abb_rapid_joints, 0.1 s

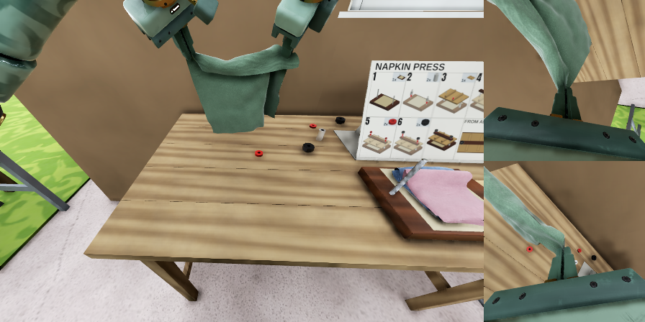R joints 148 25 -96 86 115 -101 36, 663 -124 309, 70 -5 -72, 58 -55 60, 2. L joints 125 19 -63 82 105 -124 -40, 676 93 306, 70 -4 -72, -46 74 -49, 2. Torso joints 141. Base. Head -3 41. Camera 248 -4 358, 75 -4 -66, -5 -100 0
T_ROB_R: MoveAbsJ [148.0,25.3,-95.9,86.0,115.5,-101.2,36.3], vmax, fine, tool0;
T_ROB_R: g_MoveTo 2.0;
T_ROB_L: MoveAbsJ [125.1,18.5,-62.8,82.1,105.2,-124.2,-40.0], vmax, fine, tool0;
T_ROB_L: g_MoveTo 1.7;
Set_torso [141.0];
Set_base [0.0,0.0,0.0];
Set_head [-2.9,41.3];

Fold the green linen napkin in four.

T_ROB_R: MoveAbsJ [148.3,25.1,-95.8,85.9,115.4,-101.4,36.4], vmax, fine, tool0;
T_ROB_L: MoveAbsJ [125.3,18.8,-62.5,82.3,105.1,-124.1,-40.4], vmax, fine, tool0;
T_ROB_L: g_MoveTo 2.6;
Set_base [0.2,0.0,0.0];
